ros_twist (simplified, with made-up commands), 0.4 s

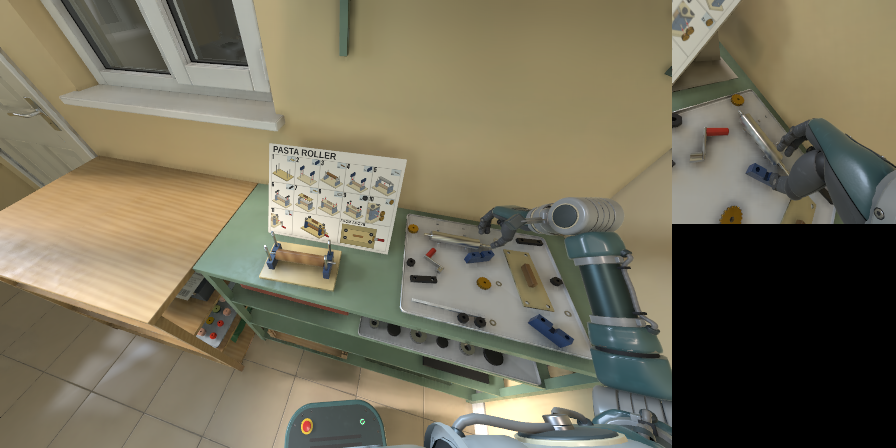R 487 -458 130, 1 -1 -100, 100 2 1, 33, tips 15 23 125, 23 71 126, 6 71 125, -10 40 66, -21 39 59. Base. Head -3 48. Camera 130 -10 620, 66 -4 -75, -6 -100 0

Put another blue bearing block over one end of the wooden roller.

twist: {linear: {x: -0.003, y: -0.133, z: -0.071}, angular: {x: 0.02, y: 0.03, z: 0.03}}
gripper: {position: 0.033}
thumb: {thumb_x: 0.000, thumb_y: 0.000, thumb_z: 0.000}
index: {index_x: 0.000, index_y: 0.000, index_z: 0.000}
middle: {middle_x: 0.000, middle_y: 0.000, middle_z: 0.000}
ring: {ring_x: 0.000, ring_y: 0.000, ring_z: 0.000}
little: {little_x: 0.000, little_y: 0.000, little_z: 0.000}
cmd_vel: {linear: {x: 0.000, y: 0.000}, angular: {z: 0.000}}
head: {pan: 0.00, tilt: 0.00}
